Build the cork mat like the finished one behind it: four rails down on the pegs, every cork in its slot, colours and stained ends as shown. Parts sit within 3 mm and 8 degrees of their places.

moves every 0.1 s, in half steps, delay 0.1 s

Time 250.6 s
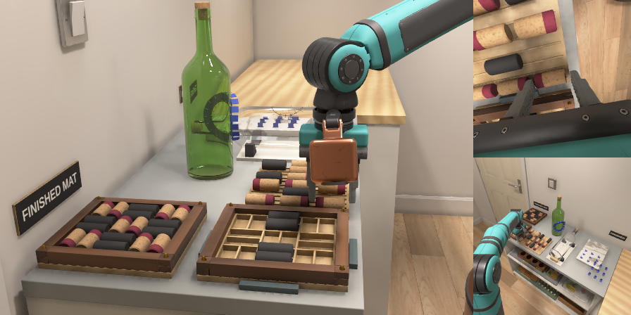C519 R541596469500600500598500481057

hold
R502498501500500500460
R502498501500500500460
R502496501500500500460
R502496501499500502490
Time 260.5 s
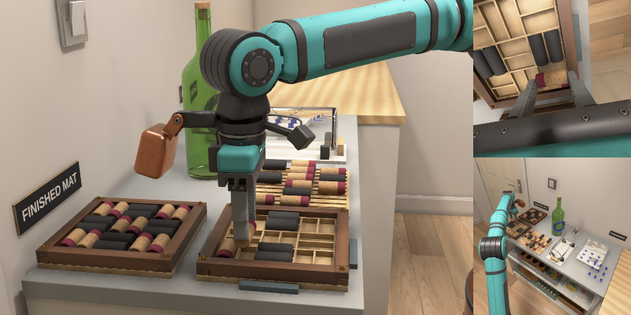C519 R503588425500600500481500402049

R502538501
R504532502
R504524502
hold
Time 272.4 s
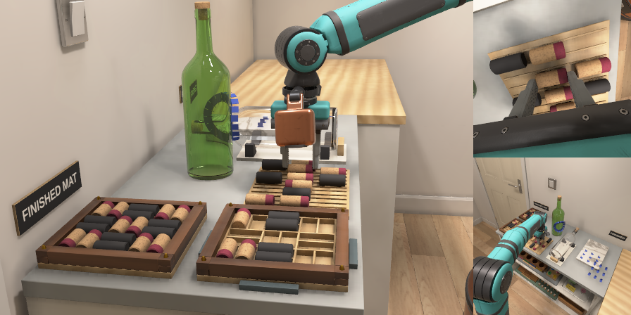C519 R531594510501600500598499479049

R478450445500544500500
R465460409500570500500
R452476376500594500500
R446486357501608503500
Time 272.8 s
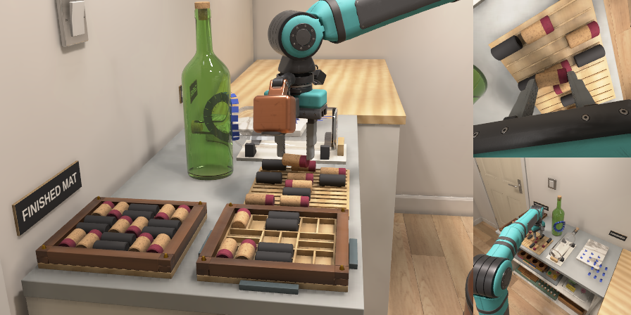C519 R527587500501600500588499453049

R443492349499614502500
R441496348499616502500
R440500350499616502500
R443504354500614500500
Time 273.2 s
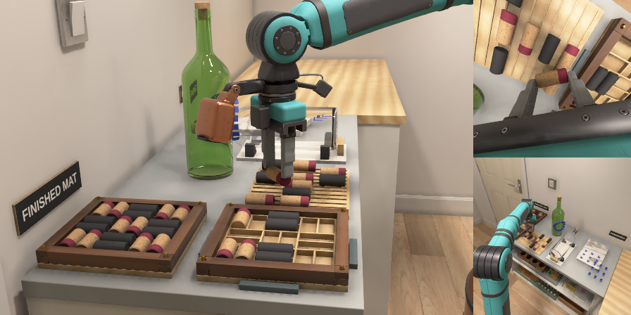C519 R516586475500600500539500408049

R454506377499596502500
R466504410499570502500
R482500451499540502500
R493496479
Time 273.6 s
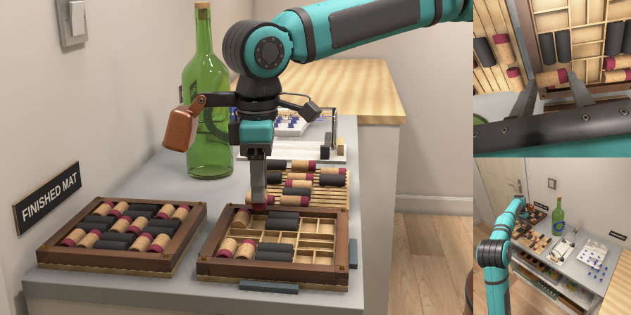C519 R508587454500600500486500401049

R500498496500506500500
hold
hold
R502506501
R502516501
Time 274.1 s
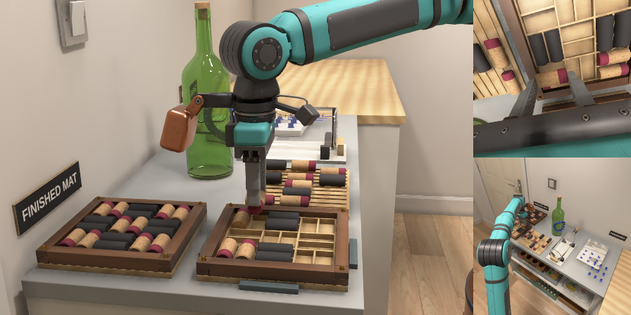C519 R508587453500600500482500402049

R503532499
R503538499
R503534499
R504524502
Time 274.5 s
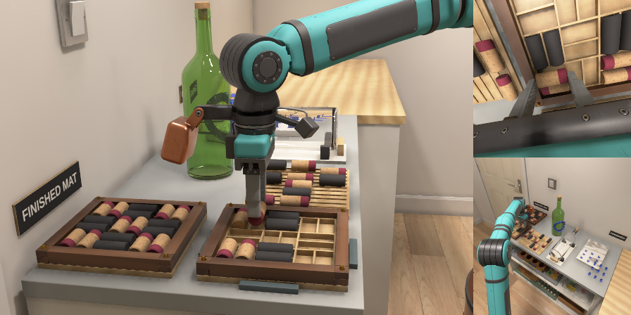C519 R508593452500600500482500402049

hold
hold
R502498501
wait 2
R502496501500500500510
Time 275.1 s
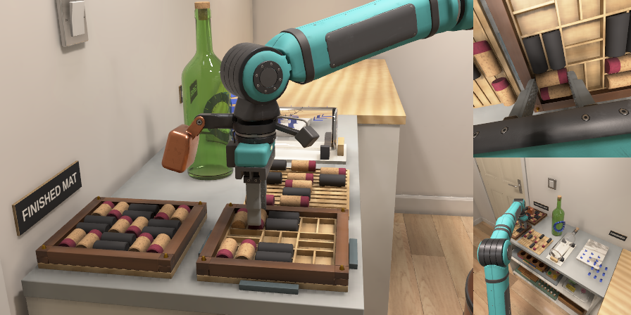C519 R508596453500600500482500402049

R502496501500500500508
hold
hold
R504492502
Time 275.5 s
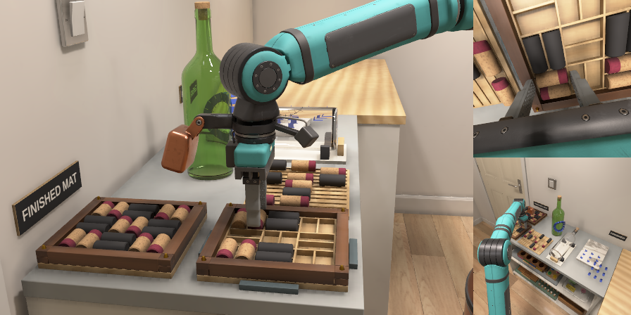C519 R508596453500600500482500402057

R504482504499498502500
R515470519499486502500
R532462543500466500500
R558464578500438500500
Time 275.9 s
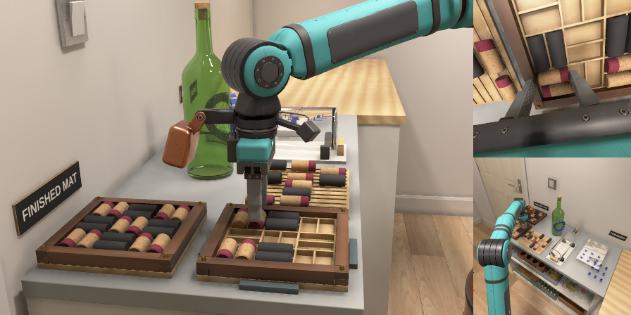C519 R508594453500600500483500401057

R579474610500412500500
R596484635500392500500
R605488643500384500500
R606492646500382500500
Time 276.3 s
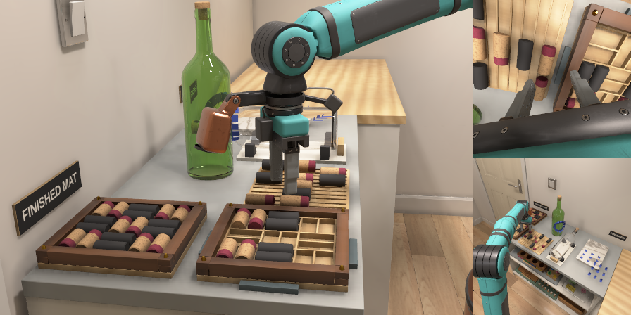C519 R522589472500600500537500407057

R606492646500380500500
R601498639501386498500
R590506625501398498500
R570514597501422498500
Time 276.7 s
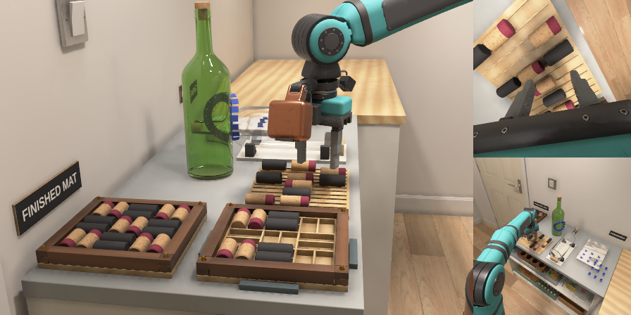C519 R540589497500600500588500452057

R545520562501450498500
R523516531500476500500
R508510511
R503502504500498500500
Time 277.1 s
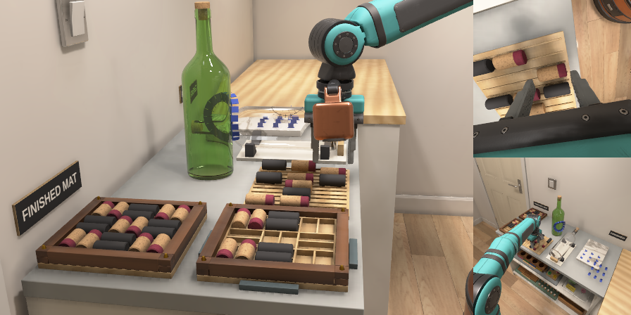C519 R547592507500600500598500480057

hold
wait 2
R504502500
R504508500
R504516502
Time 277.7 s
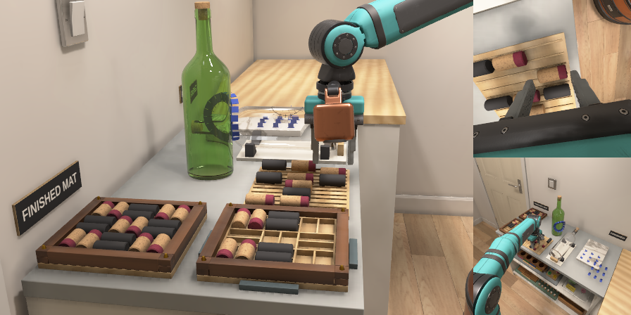C519 R547593507500600500598500481057

R502520501
R502516501
hold
R502500501
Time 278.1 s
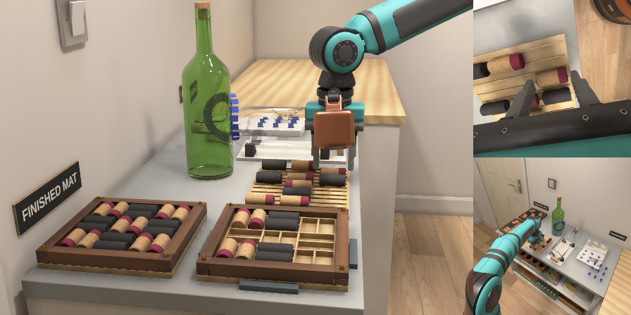C519 R547596507500600500598500480057

hold
hold
R502496501500502500460
R502496501500502500460
R502496501500500500460
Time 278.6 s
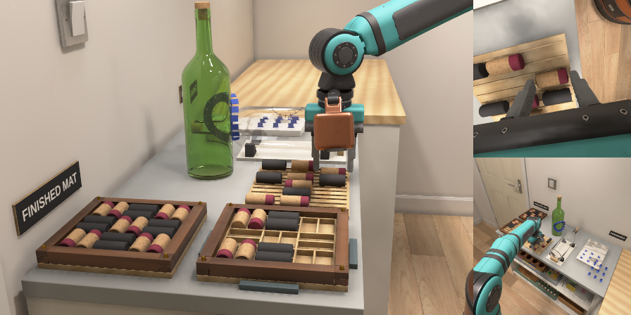C519 R547596507500600500598500480050

R502498501500500500490
R502492501500500500490
R502484501500500500490
R502470496500502500500
R501454489500506500500
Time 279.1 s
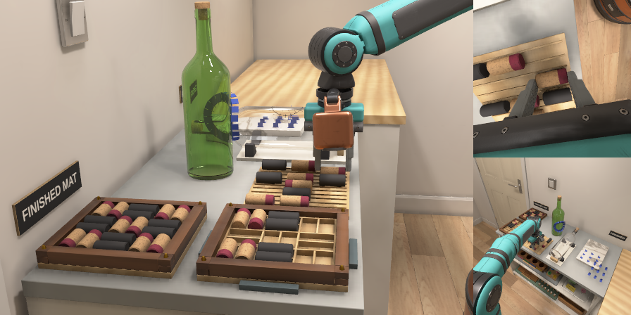C519 R547596507501600500598499480049

R497450465500518500500
R489456432500534500500
R481472395500554500500
R474486362500570500500
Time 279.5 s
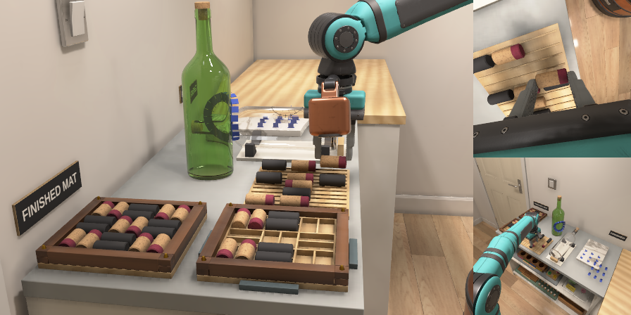C519 R547589504500600500597499474049

R472494344499580502500
R472496335499584502500
R471498332499586502500
R471498332499586502500
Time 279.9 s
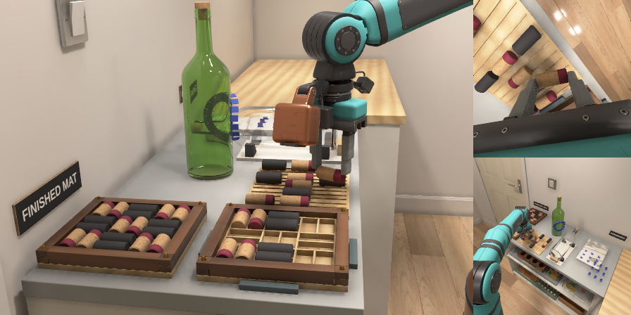C519 R541587477500600500574500433049

R471498332499586502500
R471498334499586502500
R471498336498584499500
R471498343498580499500
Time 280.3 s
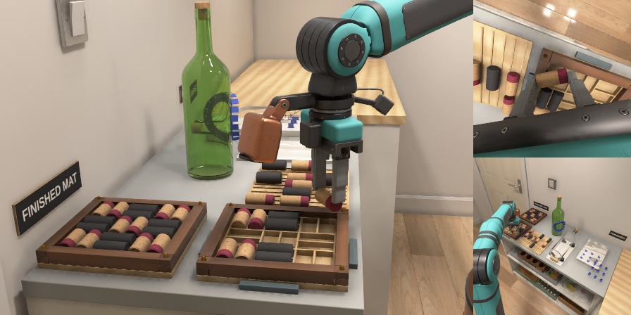C519 R536587452500600501537501407049

R476498363498570499500
R483498398499554502500
R491498437499534502500
R497496470
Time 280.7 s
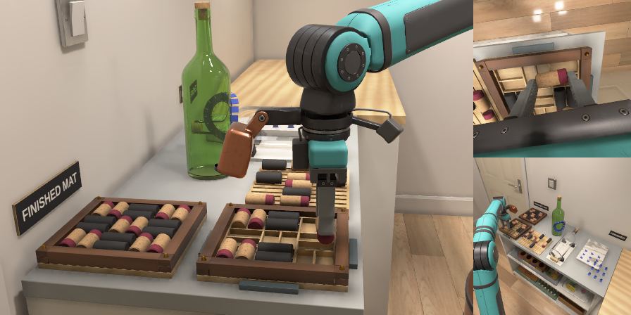C519 R531587424501600500489500401049

hold
hold
hold
R504506502
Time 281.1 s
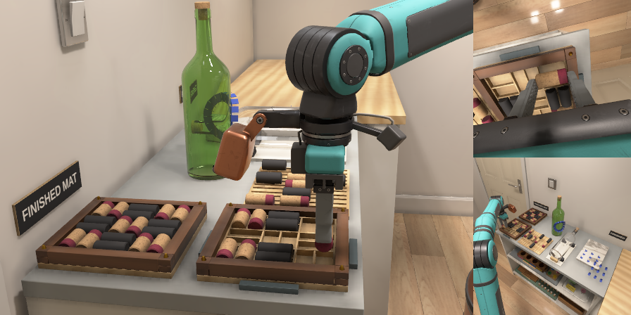C519 R530587420500600500482500402049

R504518502
R504532502
R504538502
R502534501
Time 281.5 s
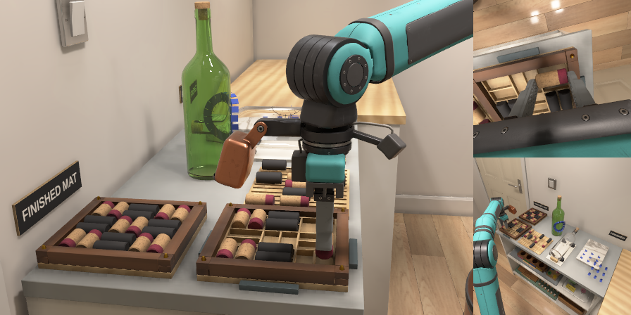C519 R530590420500600500482500402049

R502526501
hold
hold
hold
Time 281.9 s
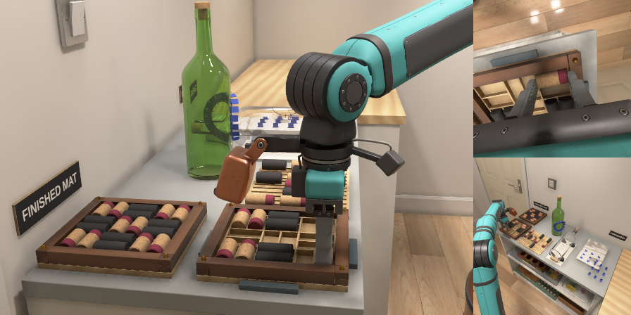C519 R530595420500600500482500402049

hold
R504498502500500500510
R504498502500500500508
hold
R502496501
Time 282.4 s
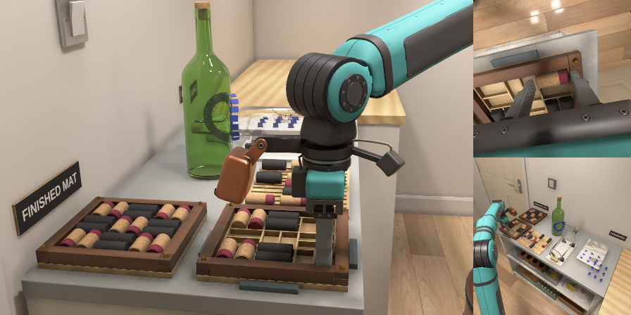C519 R530596420500600500482500402057

R501492503
R501482503
R496472518500488500500
R487462540500468500500
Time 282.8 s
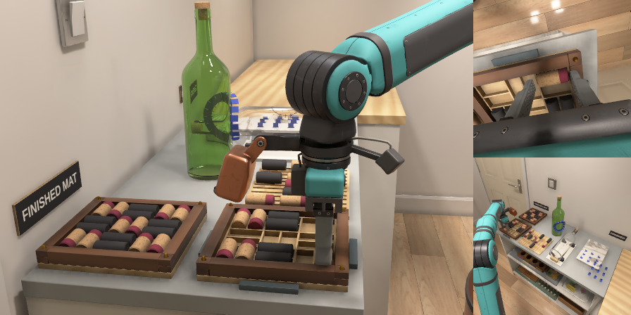C519 R530594421500600500482500402057

R472464575500438500500
R459472609500412500500
R451484632500394500500
R447490643500386500500
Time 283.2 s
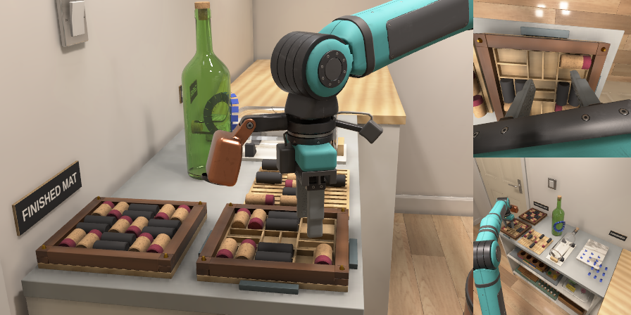C519 R526590431500600500511500401057

R445494643500384500500
R446492641500382500500
R449494635499388502500
R454502625500398500500
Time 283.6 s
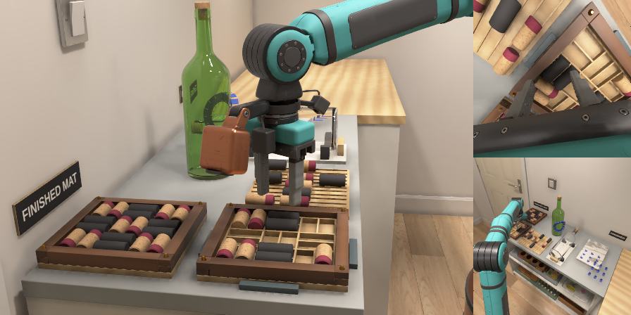C519 R516589458501600500578500437057

R464512600500418500500
R476520566500446500500
R489518535500470500500
R497510514
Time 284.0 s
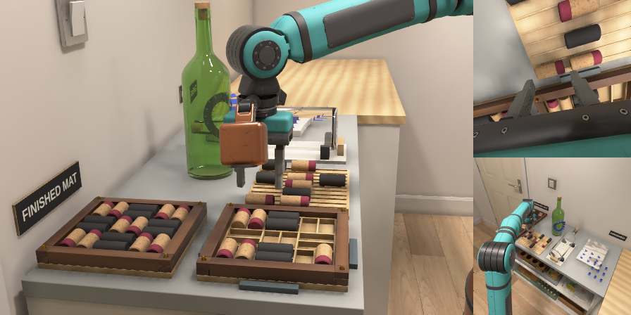C519 R509591474501600499597499478057

hold
hold
hold
hold
R502502501
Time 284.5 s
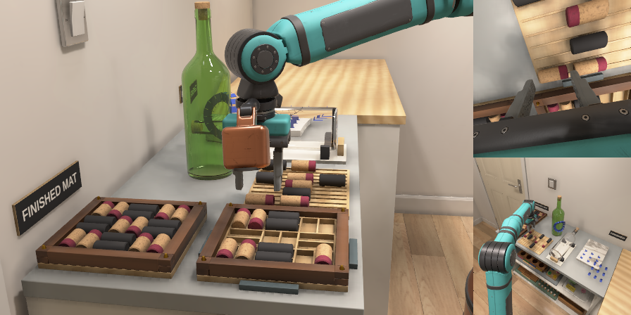C519 R509592475501600500598499481057

R502508501
R502516501
R502520501
R502516501
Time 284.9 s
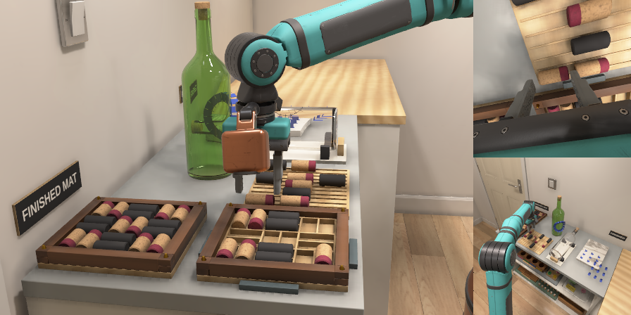C519 R509594475500600500598499481057

hold
hold
hold
R503496499502502501460
R503496499502502501460
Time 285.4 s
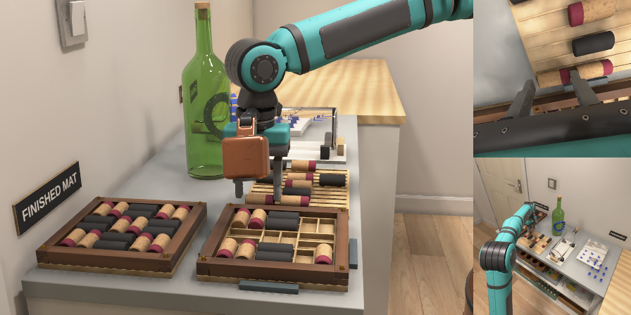C519 R509596475501600500598499481057

R503496499500500500460
R502496501499500502490
R502496501499500502490
R504488502500500500490
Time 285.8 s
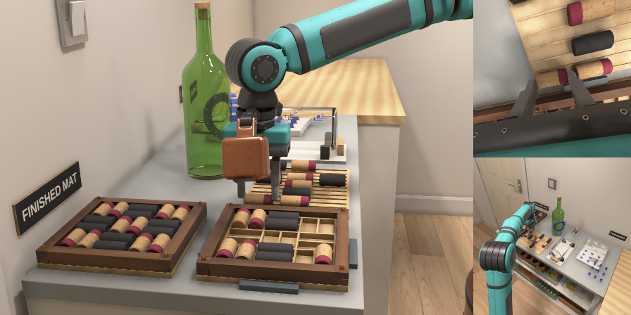C519 R509596475500600500598500480049

R503476499500498500500
R504458493500492500500
R508448479500482500500
R518452446500454500500
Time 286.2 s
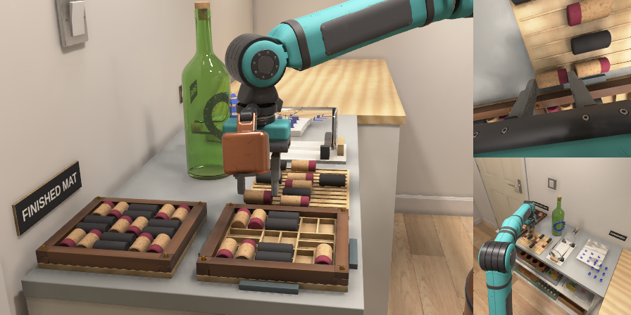C519 R509594475500600500598500481049

R527466413500428500500
R536482382500400500500
R540492366500386500500
R541496358498378499500
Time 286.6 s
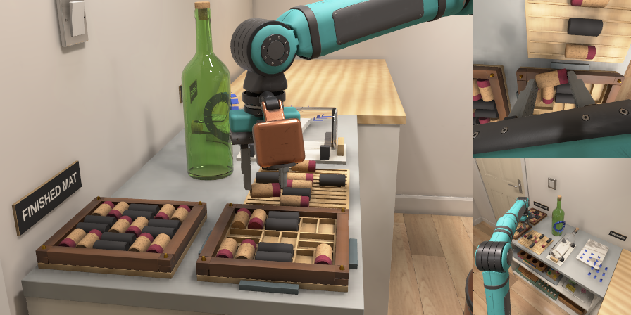C519 R512587462500600501598500518049

R542498356498376499500
R540498359498378499500
R539498367500386500500
R533496393500408500500
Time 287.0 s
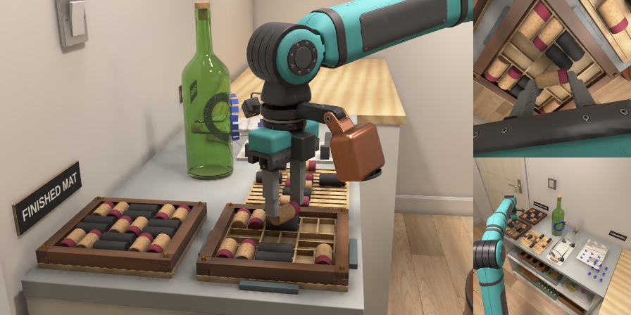C519 R519587438500600500561500579049

R525498423500434500500
R513496460498464499500
R506496483
hold
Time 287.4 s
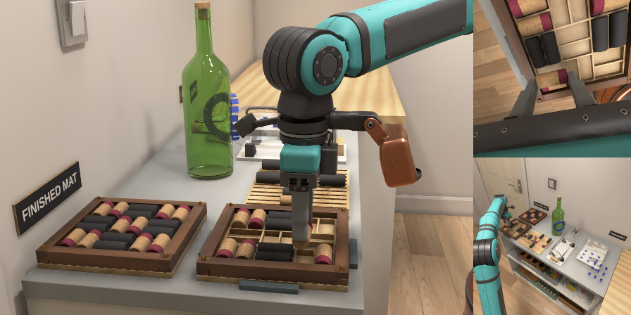C519 R523587422500600500520500598049

R502498501500500500500
hold
R504498502
R504506502
R504516502
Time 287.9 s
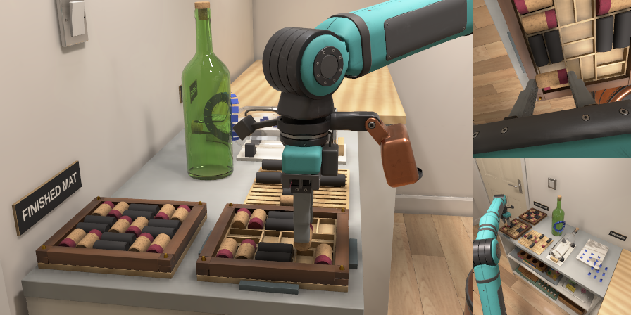C519 R523587422500600500519500598049

R502530501
R502538501
R502534501
R502524501
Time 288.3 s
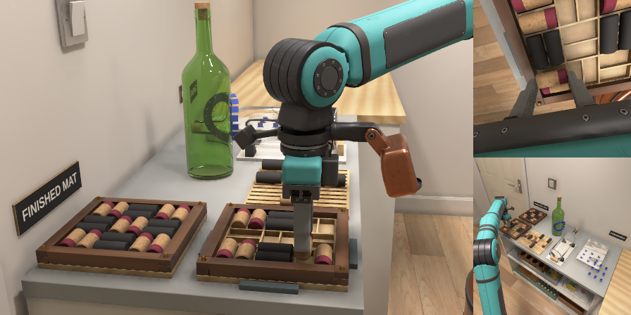C519 R523592422500600500519500598049

R502510501
hold
hold
hold
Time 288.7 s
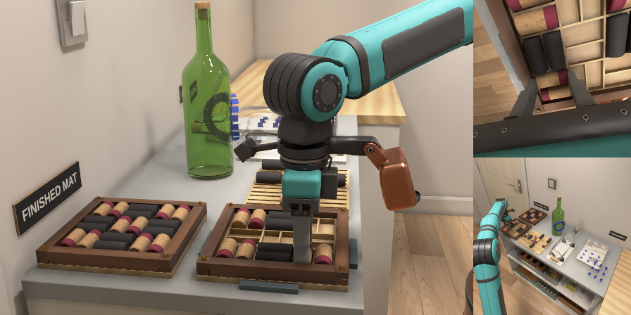C519 R523596422500600500519500598049

R504496502500500500510
R504496502500500500508
hold
R502492501
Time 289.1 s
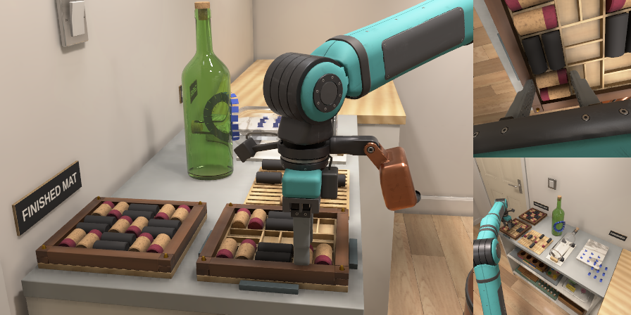C519 R523596422500600500519500598057

R501484503
R503472517500510500500
R505464540500526500500
R508466578500550500500
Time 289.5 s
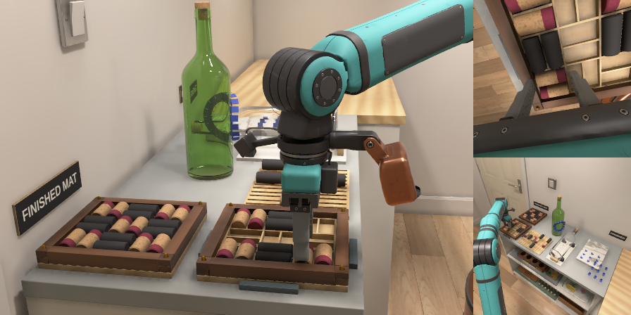C519 R523593423500600500521500598057

R511474613500572500500
R513482640500590500500
R513488654500598500500
R513492658502602501500
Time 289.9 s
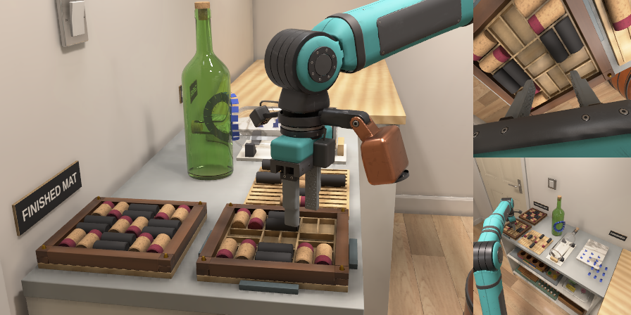C519 R525589442500600500560500580057

R514494661502604501500
R514494661502604501500
R514492661500604500500
R512498647500594500500
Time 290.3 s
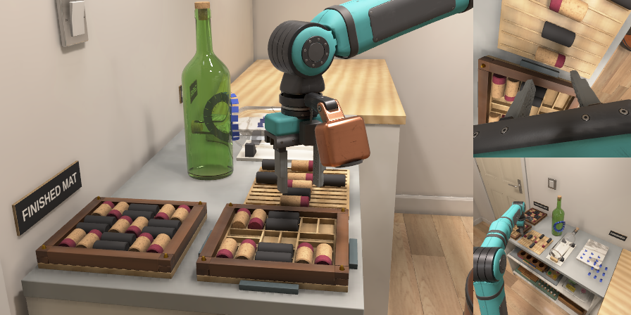C519 R527589469500600500595500530057

R510508625502580501500
R508516589502558501500
R505520554502534501500
R505514525500516500500
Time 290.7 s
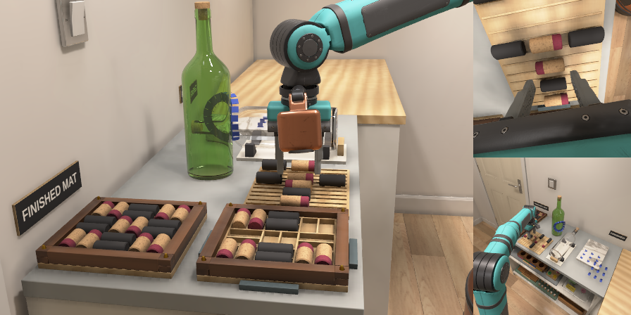C519 R528591489500600500599500485057

hold
hold
hold
R503502499502496501500
R501510498
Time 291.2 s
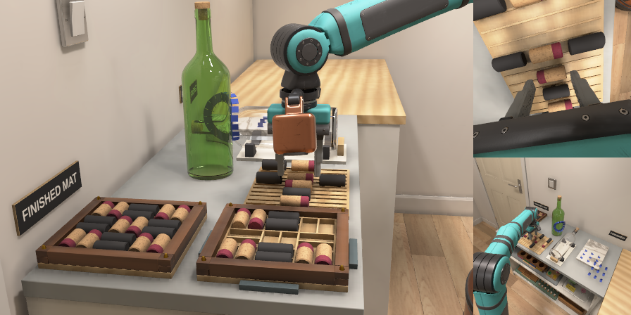C519 R529592491500600500598499481057

R501518498500496500500
R502522501
R504516502
hold
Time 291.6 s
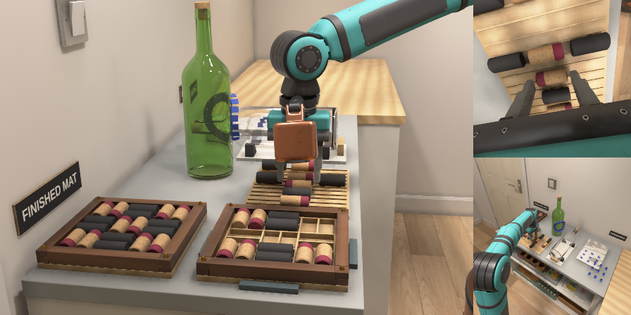C519 R529596491501600500598499483057

hold
hold
R502496501499500502460
R502496501499500502460
R502496501500500500460
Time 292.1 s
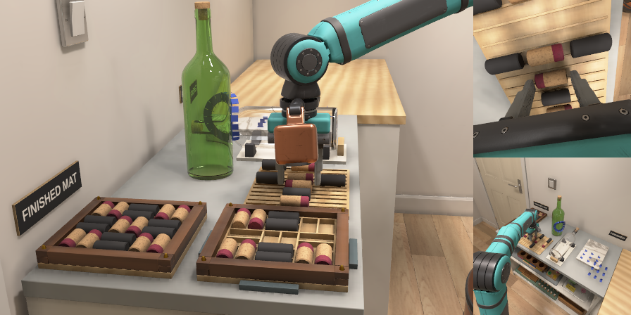C519 R529597491500600500598500483056

R502496501500500500490
R502496501500500500490
R502488501500500500490
R503476499
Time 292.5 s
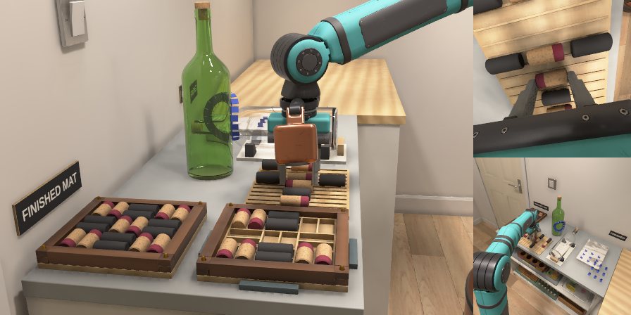C519 R529596491500600500599500483049

R503458495500506500500
R504448482500518500500
R510452458500546500500
R514466431502574501500
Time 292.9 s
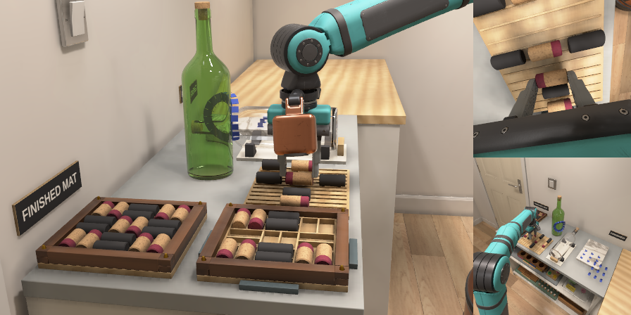C519 R529591490500600500598500479049

R517484408502598501500
R519492393499610502500
R519496389499616502500
R522498388499618502500
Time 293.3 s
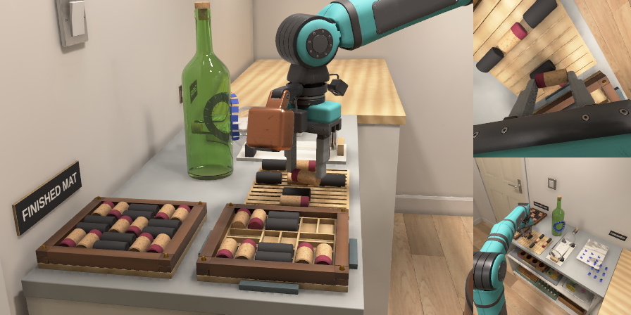C519 R531587476500600501576500434049

R520498387500618500500
R521498390500616500500
R518496409500598500500
R513498433499572502500
